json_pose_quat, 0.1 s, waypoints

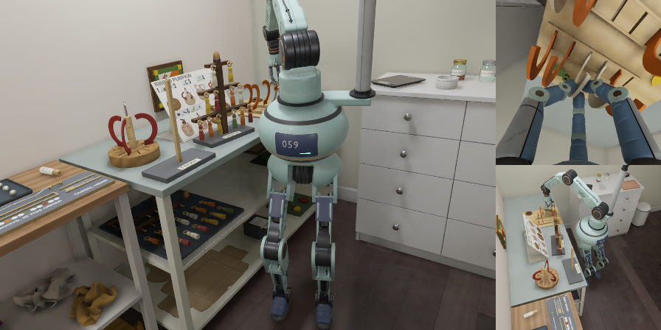R -622 -197 911, -16 9 -98, -32 -95 -4, 8, tips 0 -12 148, 11 7 147, -10 7 148. Base. Camera 1241 202 1283, -87 -28 -40, -28 96 -7
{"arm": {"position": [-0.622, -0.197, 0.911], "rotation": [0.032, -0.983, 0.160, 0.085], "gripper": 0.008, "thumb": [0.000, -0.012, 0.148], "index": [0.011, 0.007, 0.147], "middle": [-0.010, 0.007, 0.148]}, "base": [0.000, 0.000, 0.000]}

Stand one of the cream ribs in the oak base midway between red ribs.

{"arm": {"position": [-0.621, -0.197, 0.911], "gripper": 0.000, "thumb": [0.000, -0.011, 0.147], "index": [0.006, 0.003, 0.147], "middle": [-0.004, 0.002, 0.147]}}
